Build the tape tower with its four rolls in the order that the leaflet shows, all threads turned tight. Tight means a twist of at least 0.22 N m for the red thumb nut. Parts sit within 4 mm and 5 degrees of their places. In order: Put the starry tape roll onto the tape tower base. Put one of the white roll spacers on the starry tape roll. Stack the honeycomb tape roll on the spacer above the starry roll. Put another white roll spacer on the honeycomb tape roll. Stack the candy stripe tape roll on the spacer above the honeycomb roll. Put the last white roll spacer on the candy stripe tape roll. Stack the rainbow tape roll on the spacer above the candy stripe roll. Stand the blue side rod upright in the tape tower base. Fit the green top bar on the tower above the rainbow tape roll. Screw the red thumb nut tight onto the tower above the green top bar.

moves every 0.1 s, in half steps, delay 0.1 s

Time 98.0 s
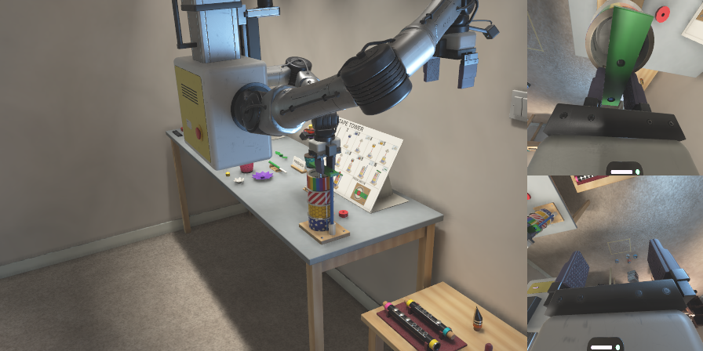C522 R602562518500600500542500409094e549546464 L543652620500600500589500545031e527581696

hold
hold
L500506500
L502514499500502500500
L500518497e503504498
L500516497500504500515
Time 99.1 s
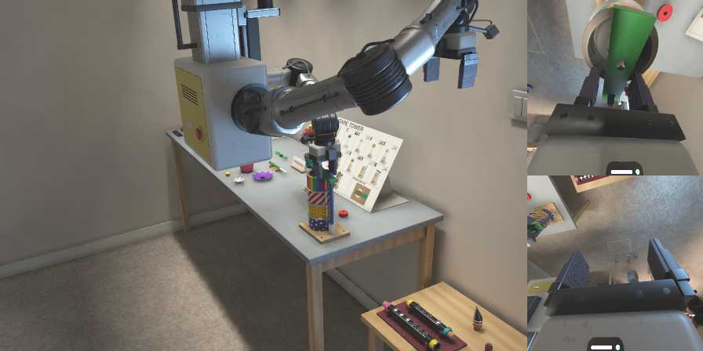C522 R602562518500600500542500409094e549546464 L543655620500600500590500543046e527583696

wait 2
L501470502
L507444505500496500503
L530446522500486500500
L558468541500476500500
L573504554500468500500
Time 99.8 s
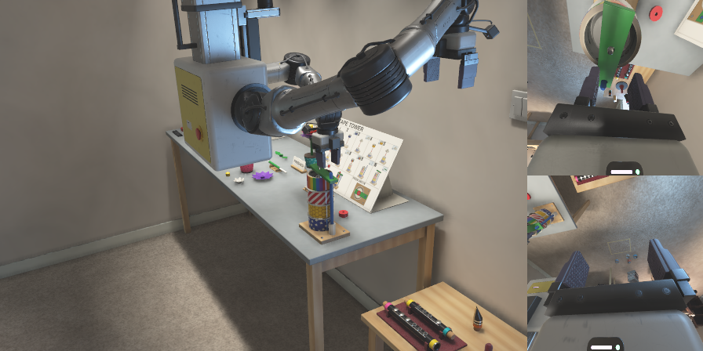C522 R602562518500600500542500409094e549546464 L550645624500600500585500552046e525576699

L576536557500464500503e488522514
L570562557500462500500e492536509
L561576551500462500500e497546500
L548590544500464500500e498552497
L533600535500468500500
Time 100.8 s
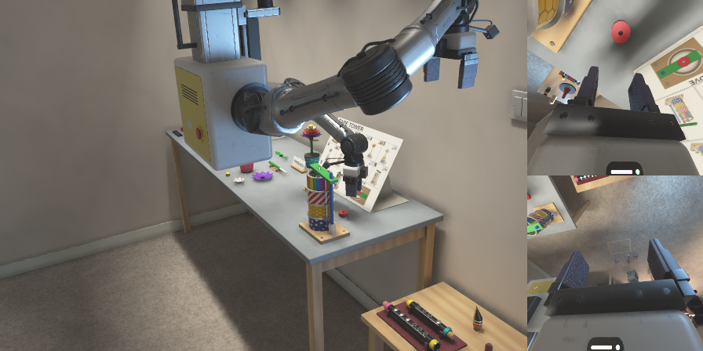C522 R602562518500600500542500409094e549546464 L571690646499600500543501590049e521604697

L485566510
L489536506
L496512501500500500500
hold
hold
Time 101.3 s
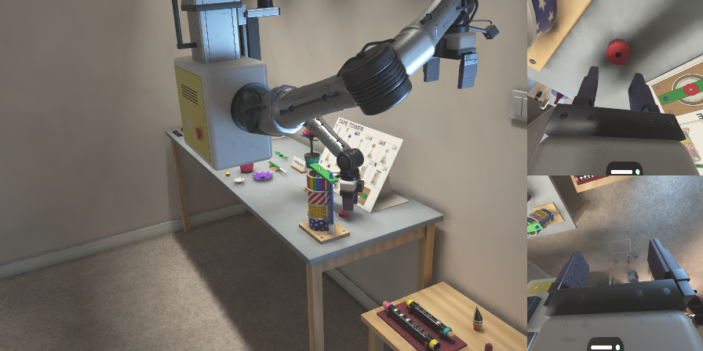C522 R602562518500600500542500409094e549546464 L568699647500600500541500591049e520609696

hold
hold
L501498502
hold
L500498500
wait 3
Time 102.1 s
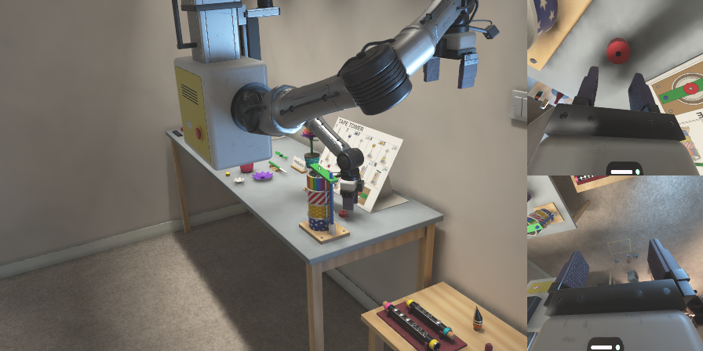C522 R602562518500600500542500409094e549546464 L568699647500600500541500591049e520609696

L491516505
L482532509
L477536510
L479532509
L483528508
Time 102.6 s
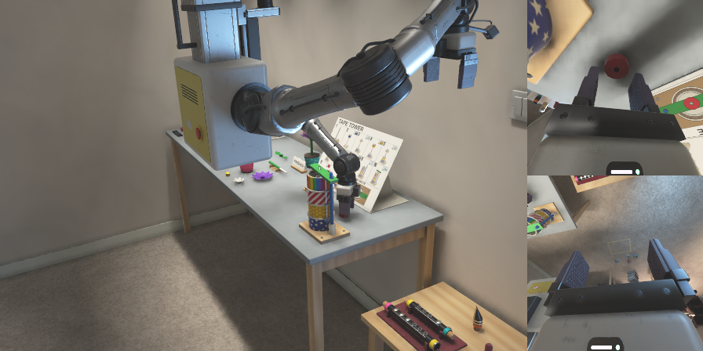C522 R602562518500600500542500409094e549546464 L564706649500600500541500591049e517613697

L487526506
L491516502
hold
hold
L500500500500500500481
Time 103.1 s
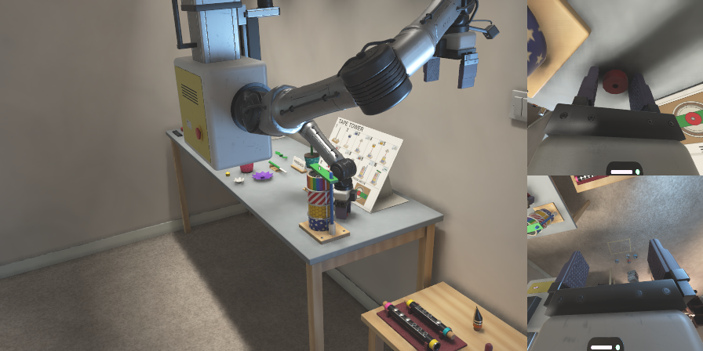C522 R602562518500600500542500409094e549546464 L562709650500600500541500591049e516615697

hold
hold
hold
hold
hold
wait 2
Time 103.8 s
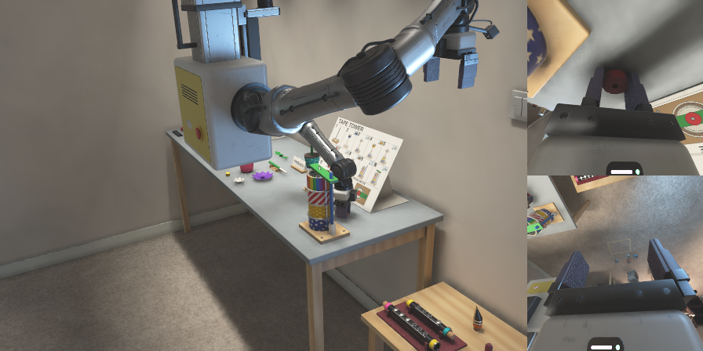C522 R602562518500600500542500409094e549546464 L562709650500600500541500591035e516615697

L500500500500500500494
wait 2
L500474500
L500446500e505462519
L502420503e505446526
L501406502e502442529
L496400498e500440528
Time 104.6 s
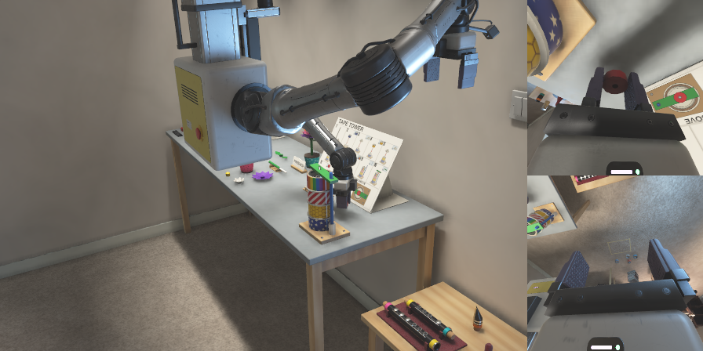C522 R602562518500600500542500409094e549546464 L563693650500600500541500591035e517605703

L495400497500498500500e497438528
L493400495e497440522
L493400491500498503500e498444517
L490400487500496503500e497442515
L489402489500496500500e496442514
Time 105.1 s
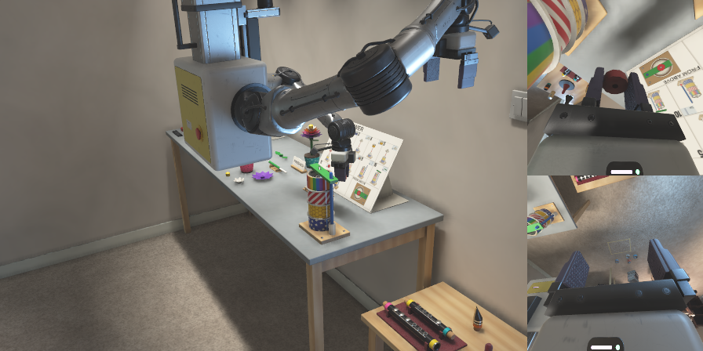C522 R602562518500600500542500409094e549546464 L560665648500600500539500592035e516588709

L486402488500496500500e494444512
L482404481500494500500e496446508
L470424468500490500500e501458502
L455446456498484501500e507468492
L446470448498482501500
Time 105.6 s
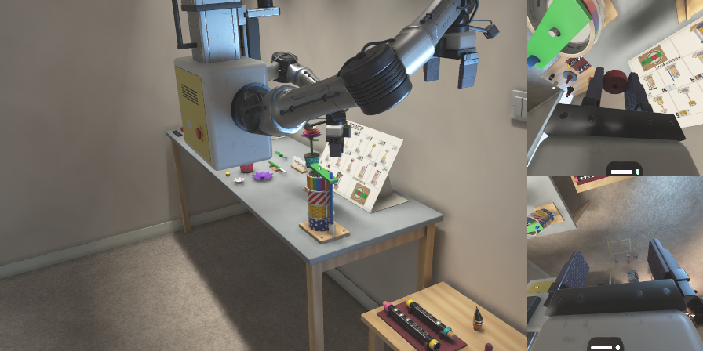C522 R602562518500600500542500409094e549546464 L553643640500600500531500595035e515575710

L444490445501482502500
L449500448501484502500
L459502458500482500500
L477502477498464501500
L492502493498442501500
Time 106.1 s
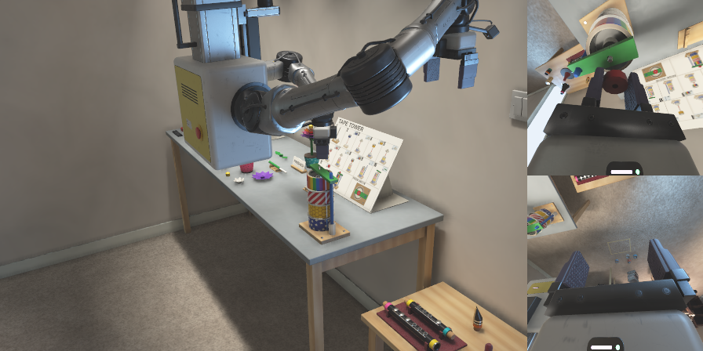C522 R602562518500600500542500409094e549546464 L541642629500600500509500600035e520577705

L500500500500424500500e500506500
L500500500500418500500
L500500500500430500500
L501500502500448500500
L501500502500472500500
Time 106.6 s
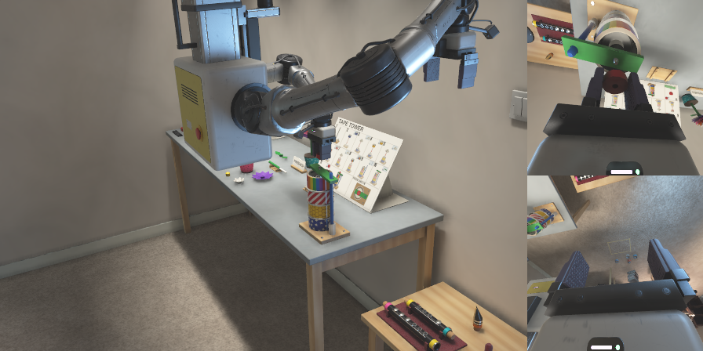C522 R602562518500600500542500409094e549546464 L541642629500600500451500587035e519579706

hold
hold
L493512495
L487524490
L488526492
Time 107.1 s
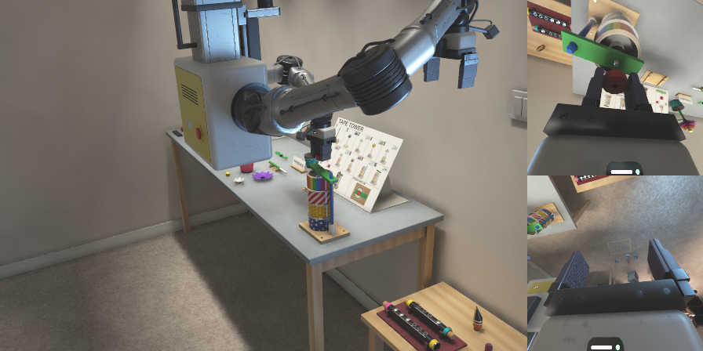C522 R602562518500600500542500409094e549546464 L540644628500600500444500583035e520581705

L493520498
L497516500500498500500
L500514500
L500512500
L500512500
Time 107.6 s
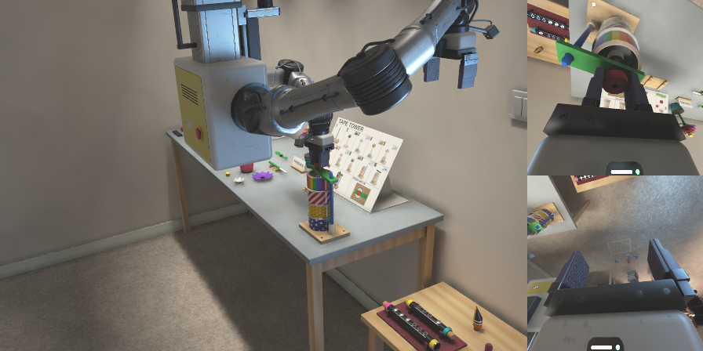C522 R602562518500600500542500409094e549546464 L539649628500600500444500583035e520584705

L500508500
hold
hold
L502504499500534500490e505488496
L502504499500568500500
L500504500500590500500
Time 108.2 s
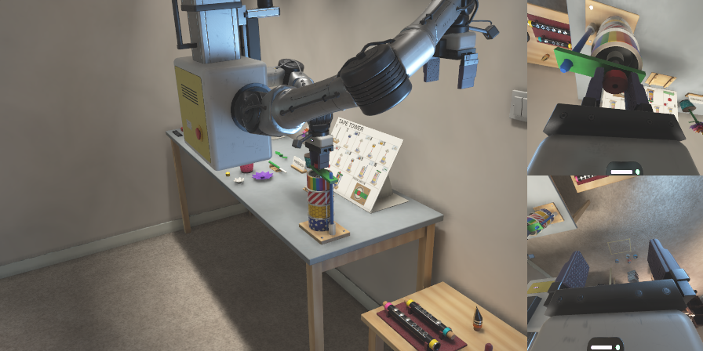C522 R602562518500600500542500409094e549546464 L539649628500600500466500594035e520583705

L501504502500600500500
L503504500500606500500e506478495
L503504500500606500500
L503504500500606500500
L504504502500608500500e505482493
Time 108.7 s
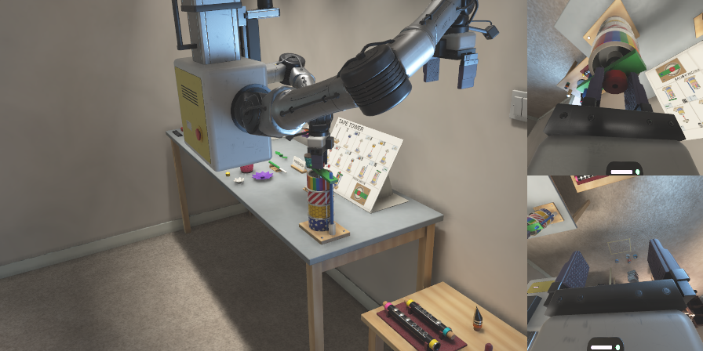C522 R602562518500600500542500409094e549546464 L539650628499600500558500582034e522578703

L504504502499608498500
L504504502500606500500e505482493
L506504501500606500500
L506504501500606500500e507480489
L506504501500606500500
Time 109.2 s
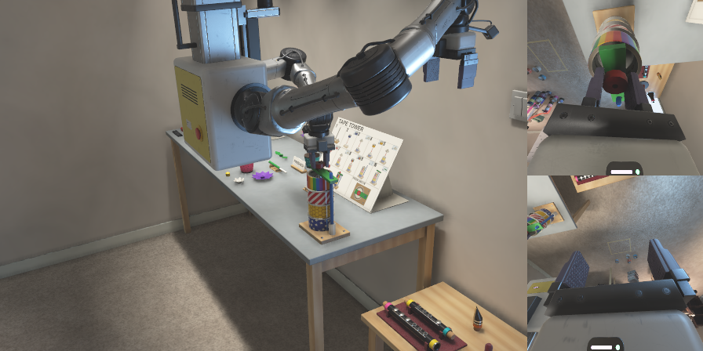C522 R602562518500600500542500409094e549546464 L539650628499600500600501496034e523572701

L506504501500606500500
L507504499500606500500e505484493
L507504499499606498500
L507504499499606498500
L507504499500606497500e505482491
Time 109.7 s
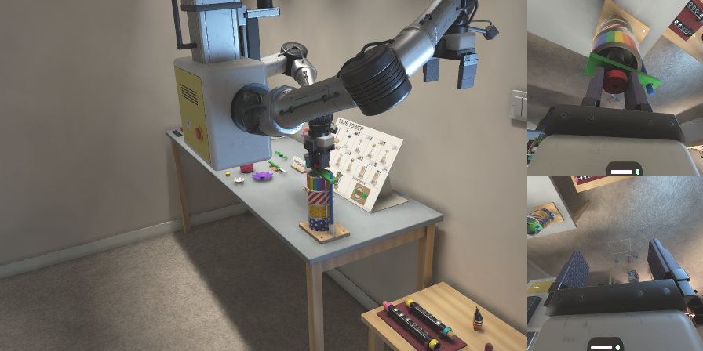C522 R602562518500600500542500409094e549546464 L539650628499600500551501414034e524568700

L506504498499608498500
L506504498499608498500
L506504498499606498500
L505504496499606498500e506484488
L505504496499606498500
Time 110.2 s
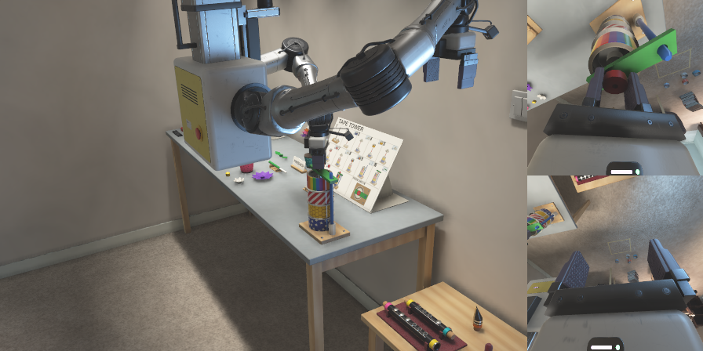C522 R602562518500600500542500409094e549546464 L539650628500600501456500410034e525563697

L505504496499604498500
L505504496499586498500
L505504496499562498500
L505504496497532500500
hold
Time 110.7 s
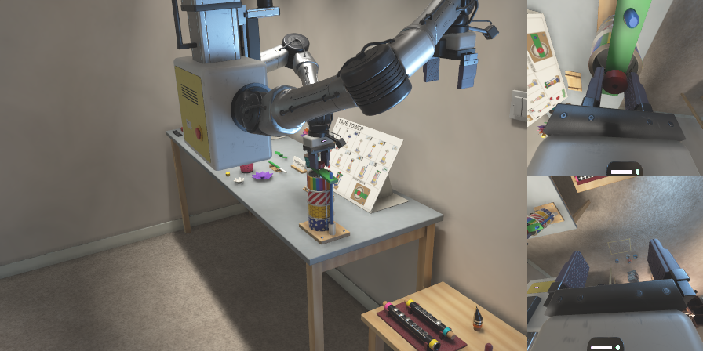C522 R602562518500600500542500409094e549546464 L539650628500600500410500456034e525561696

L505504496499502498500
hold
hold
L505504496500500500512
hold
hold
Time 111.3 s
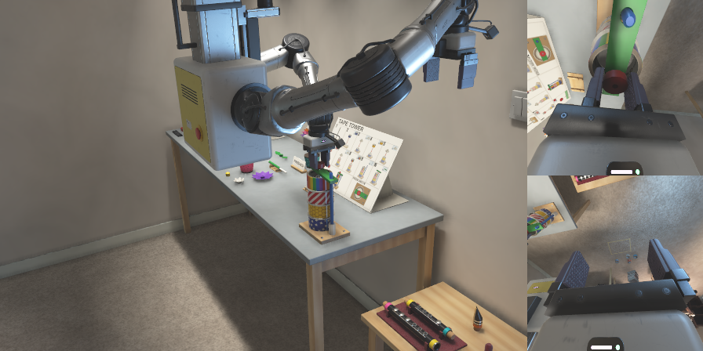C522 R602562518500600500542500409094e549546464 L539650628500600501410500457034e526561696

hold
hold
L498500501
L498500501499496498500
L500500500500468500500
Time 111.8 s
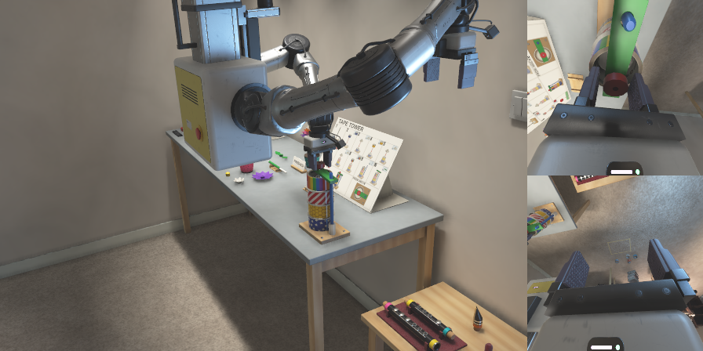C522 R602562518500600500542500409094e549546464 L539650627500600500410500456046e526561696

L500500500500436500500e500504500
L502500499500412500500
L501500502500402500500
L501500502500398500500
L500500500500396500500
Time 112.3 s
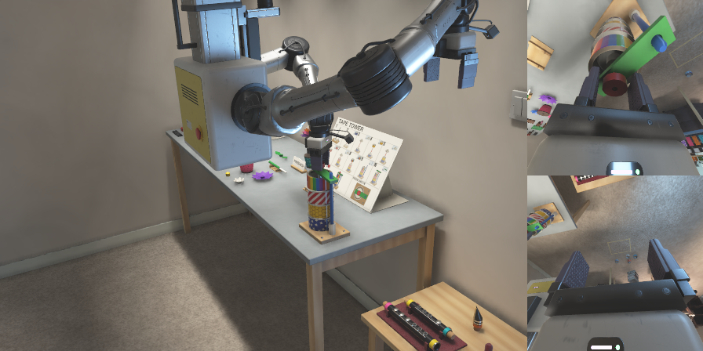C522 R602562518500600500542500409094e549546464 L540650628500600500468500405046e525564698

L500500500500394500500e498510504
L501500502500394500500
L500500500500396500500
L500500500500396500500
L498498501500396500500
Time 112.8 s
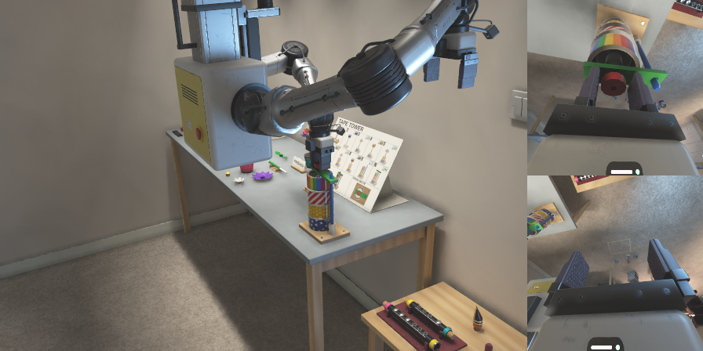C522 R602562518500600500542500409094e549546464 L540650628500600500562500422046e524569700

L498500501500396500500e497512505
L500500500500394500500
L500500500500394500500
L500500500500396500500
L500500500500396500500e497518505
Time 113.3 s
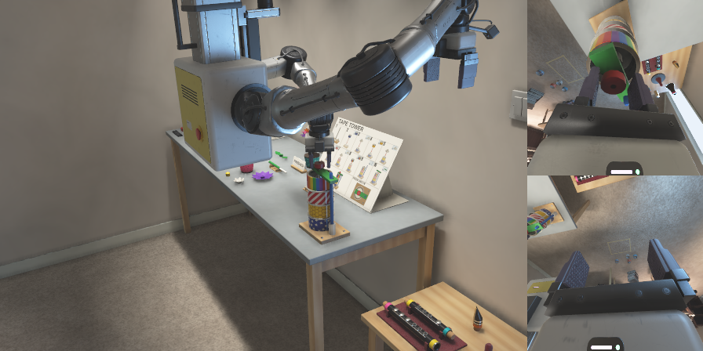C522 R602562518500600500542500409094e549546464 L539650628500600500600500509046e523573702

L500498500500396500500
L500500500500396500500e497516505
L500502500500396500500
L500500500500396500500
L499500498500396500500e497516505
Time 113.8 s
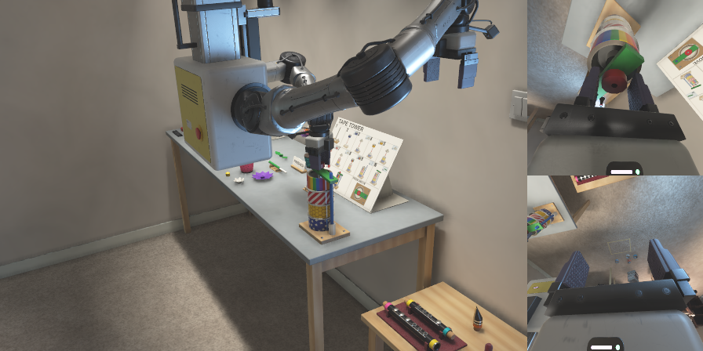C522 R602562518500600500542500409094e549546464 L539650628500600500548500588046e522578703

L499498498500396500500
L500500500500396500500
L500500500500394500500e495520504
L500500500500394500500
L500500500500400500500
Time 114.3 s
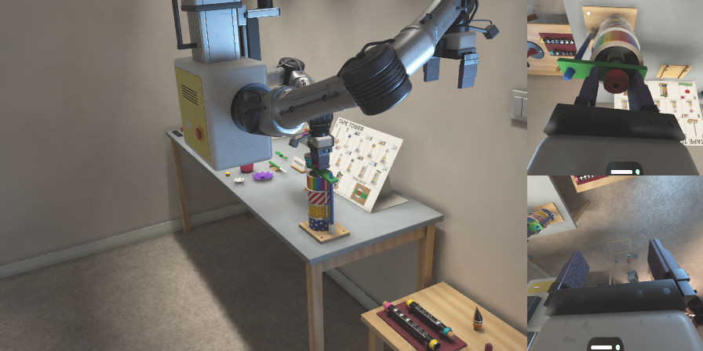C522 R602562518500600500542500409094e549546464 L539650628500600500452500588046e520583704

L500500500500418500500e497512502
L500500500500440500500
L501500502500468500500
L500500500
hold
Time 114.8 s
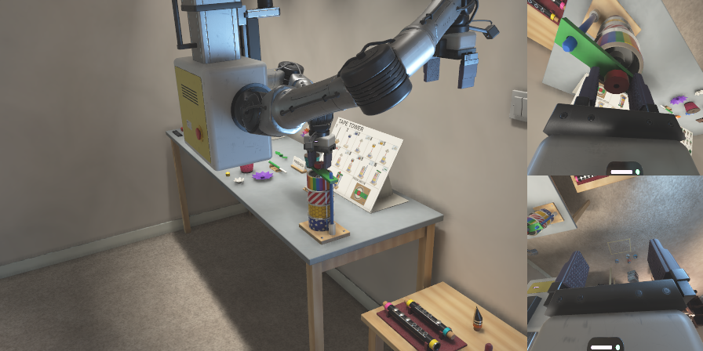C522 R602562518500600500542500409094e549546464 L539650628500600500418500557046e520586705

L500500500499500498481
L500500500
hold
hold
hold
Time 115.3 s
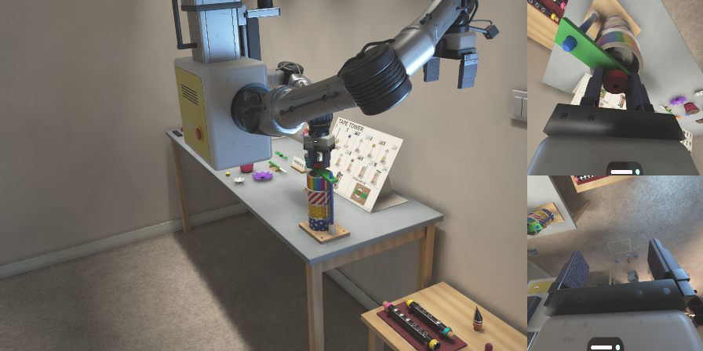C522 R602562518500600500542500409094e549546464 L539650628500600500418500557035e519586705

hold
L503500498500506500500
L503500498500534500500
L503500498500564500490
L503500498500588500500e506482495
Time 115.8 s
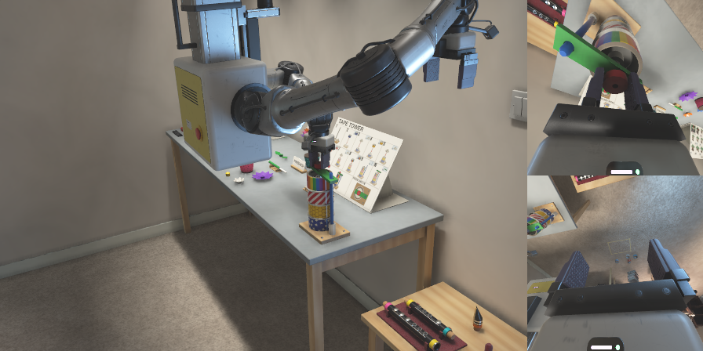C522 R602562518500600500542500409094e549546464 L539650628500600500434500575035e520585705

L503500498500600500500
L503500498500606500500e508474494
L502500499500606500500
L502500499500606500500
L502500499500606500500
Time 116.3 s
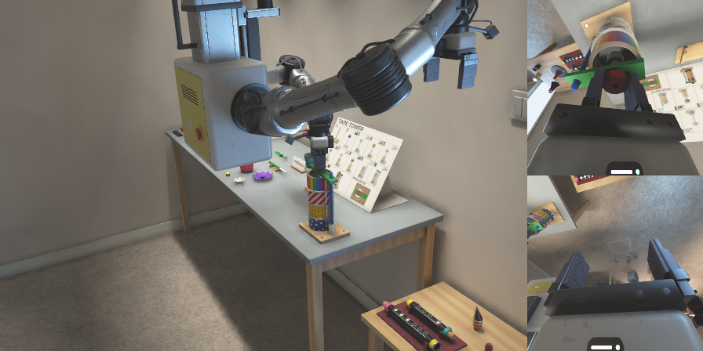C522 R602562518500600500542500409094e549546464 L539650628500600500524500597034e521579704

L502500499500606500500e507476492
L503500500500606500500
L503500500500606500500
L503500500500606500500
L503500500500606500500e505478493
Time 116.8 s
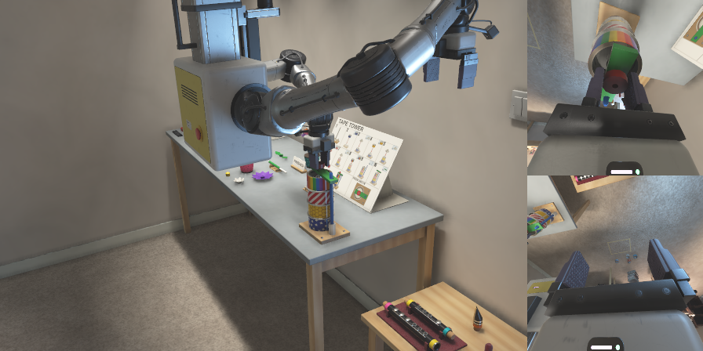C522 R602562518500600500542500409094e549546464 L539650628500600500594500533034e523575702

L503500500500606500500
L503500500500606500500
L503500500500606500500e505480491
L504500499500606500500
L504500499500606500500
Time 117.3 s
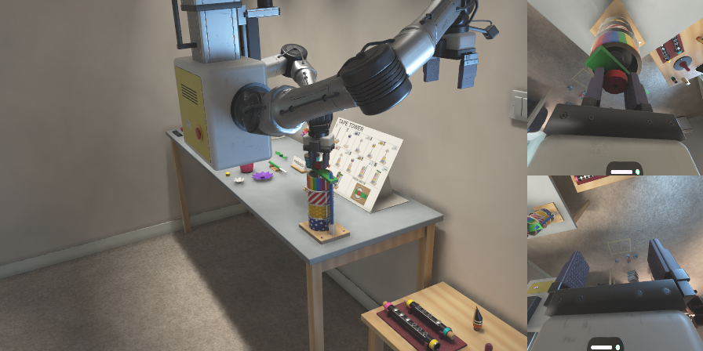C522 R602562518500600500542500409094e549546464 L539650628500600500580500440034e524569700

L504500499500606500500
L504500499500606500500e504480492
L504500499500606500500
L504500499500606500500
L504500499500606500500
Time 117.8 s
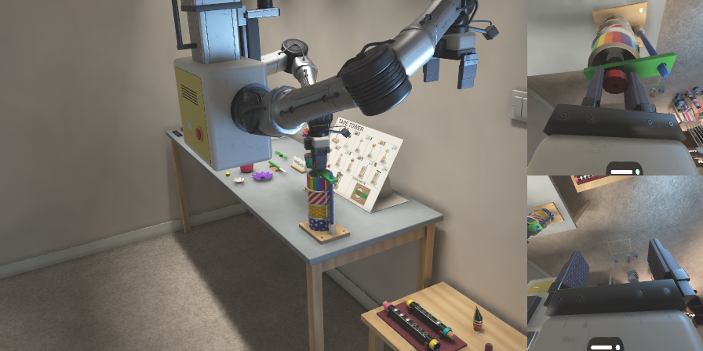C522 R602562518500600500542500409094e549546464 L539650628500600500493500400034e525565698

L504500499499606498500e504482489
L504500499499606498500
L504500499499602498500
L506500498499584498500
L506500498500560500500
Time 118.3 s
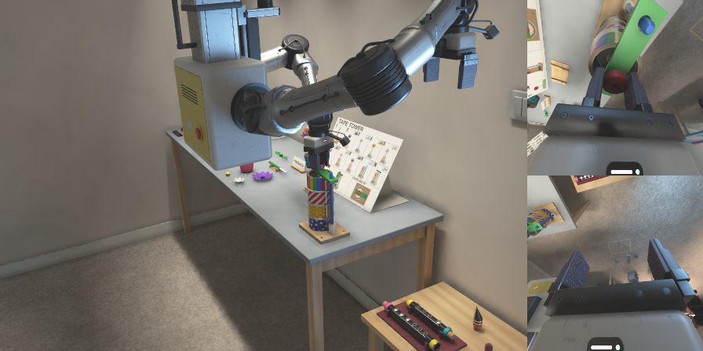C522 R602562518500600500542500409094e549546464 L539650628500600500420500440034e525562697

L504500499500534500500
hold
hold
L503500498499500498512
hold
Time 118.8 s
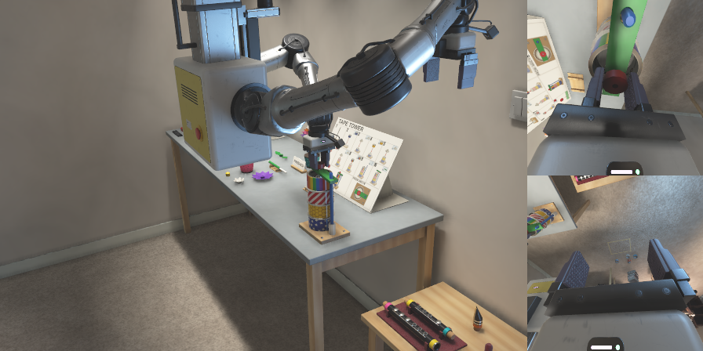C522 R602562518500600500542500409094e549546464 L539650628500600500410500457034e525561696

hold
hold
hold
hold
L500500500500494500500
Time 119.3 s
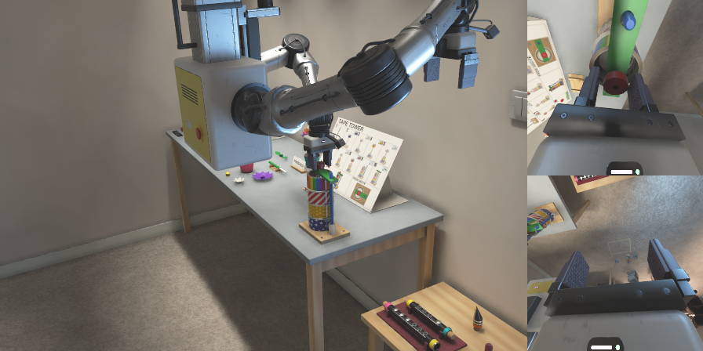C522 R602562518500600500542500409094e549546464 L539650628501600500410501457046e526561696

L500500500500468500500
L501500502500436500500e498504504
L500500500500414500500
L500500500500402500500
L500500500500396500500e498514507
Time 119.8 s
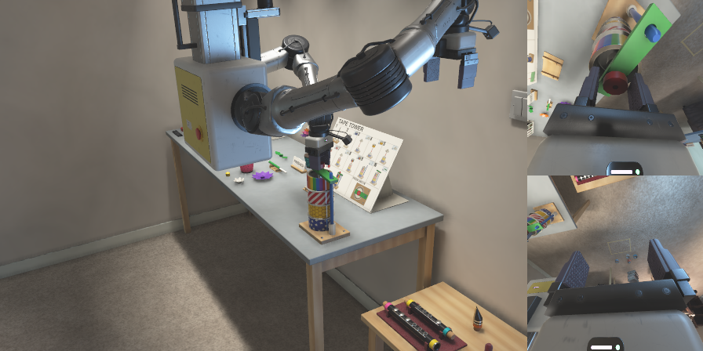C522 R602562518500600500542500409094e549546464 L539650628500600500450500413046e525563697

L500500500500394500500
L500500500500394500500
L500500500500396500500e496514511
L500502500500396500500
L500502500500394500500e498510507
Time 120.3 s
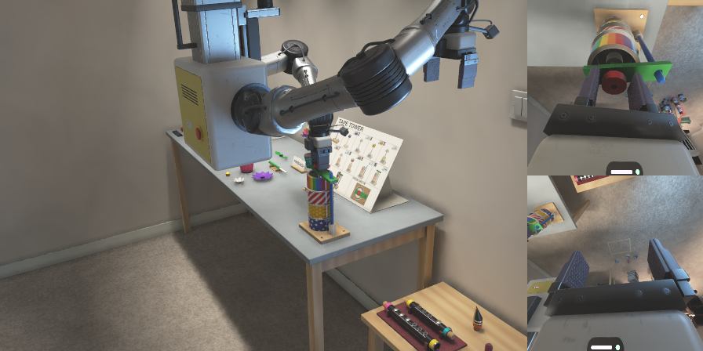C522 R602562518500600500542500409094e549546464 L539650628500600500546500411046e524568699

L500500500500396500500
L500500500500396500500
L500500500500396500500
L500500500500396500500
L500500500500396500500e497514505
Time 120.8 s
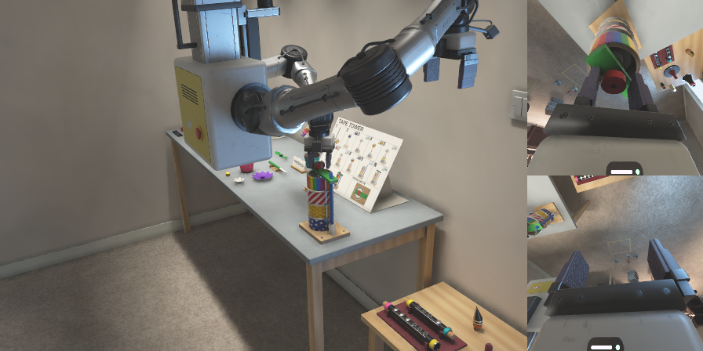C522 R602562518500600500542500409094e549546464 L539650628500600500599500489046e523572701

L500500500500396500500
L500498500500396500500
L500500500500396500500
L500502500500396500500e497516505
L500500500500396500500
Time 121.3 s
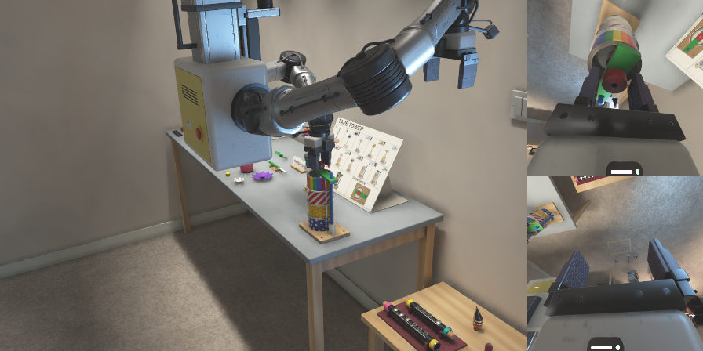C522 R602562518500600500542500409094e549546464 L539650628500600500564500577046e522577703

L500500500500396500500
L500500500500396500500
L500500500500396500500e495516507
L500500500500396500500
L500500500500396500500
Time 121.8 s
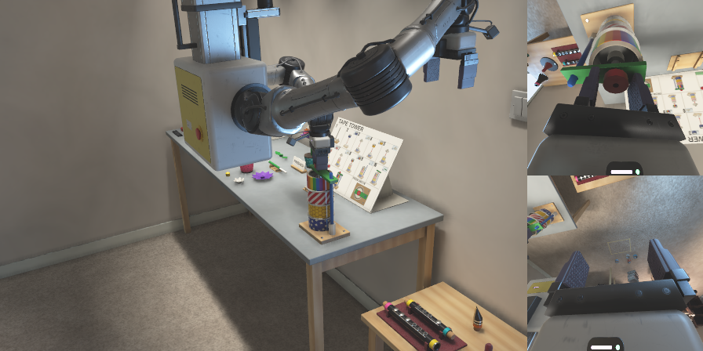C522 R602562518500600500542500409094e549546464 L539650628500600500471500596046e521582704

L500500500500398500500
L500500500500418500500e497510502
L500502500500440500500
L500500500500468500500
L500500500500490500500
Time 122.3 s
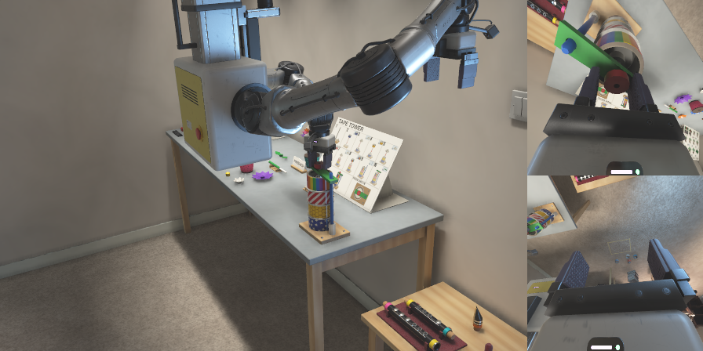C522 R602562518500600500542500409094e549546464 L539650628500600500418500557046e520586705

hold
L500500500500500500481
hold
hold
hold
hold
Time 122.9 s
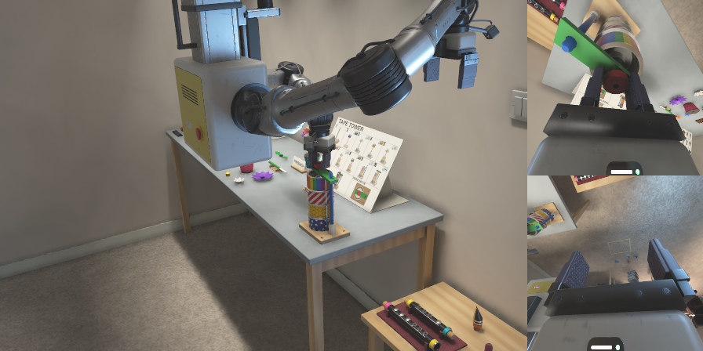C522 R602562518500600500542500409094e549546464 L539650628500600500418500557035e520586705

hold
L503500498499506498500
L503500498499534498500
L503500498500564500490
L503500498499588498500
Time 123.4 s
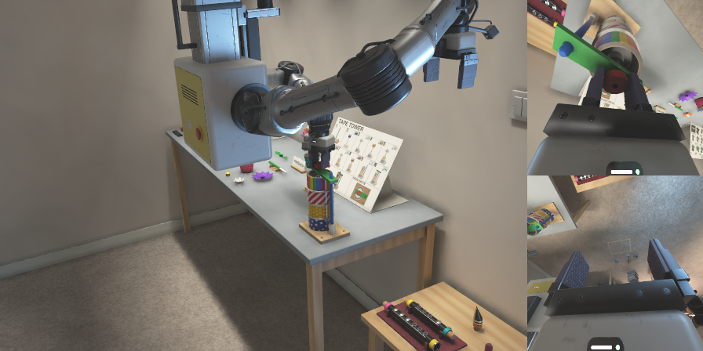C522 R602562518500600500542500409094e549546464 L539650628499600500434499575034e520585705

L503500498499600498500e506476495
L503500498500606500500
L502500499500606500500
L502500499499606498500
L502500499499606498500e507476492
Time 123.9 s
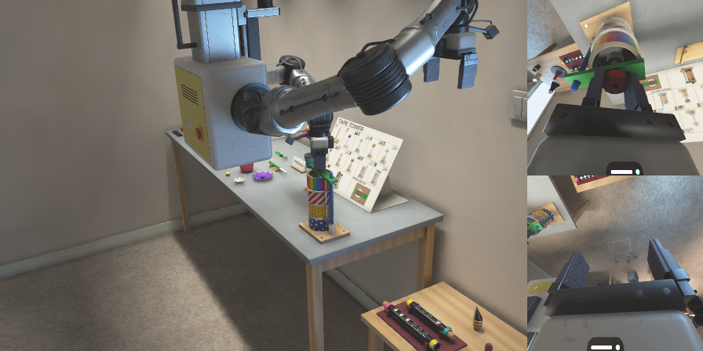C522 R602562518500600500542500409094e549546464 L539650628500600500524500597034e521580704

L502500499500604500500
L503500500500604500500
L503500500500604500500
L503500500500604500500
L503500500500604500500e505476493
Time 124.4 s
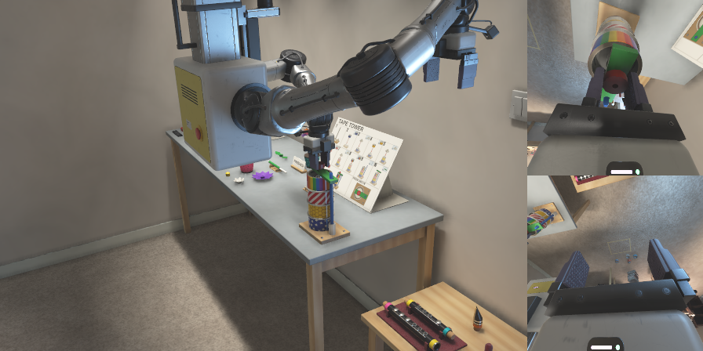C522 R602562518500600500542500409094e549546464 L539650628500600500594500533034e523575702

L503500500500606500500
L503500500500606500500
L503500500500604500500
L504500502500604500500
L506500501500604500500e506480488
